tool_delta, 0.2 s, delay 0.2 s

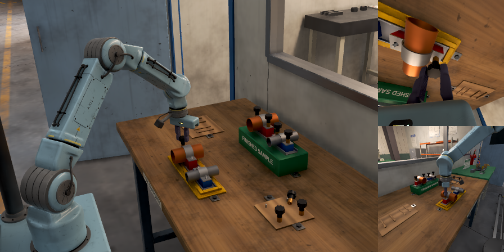R -71 675 1413, 0 100 0, -83 0 55, 24. Base. Camera 774, -2 41 91, 100 6 0

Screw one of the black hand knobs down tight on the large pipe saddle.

R489495499500500606491
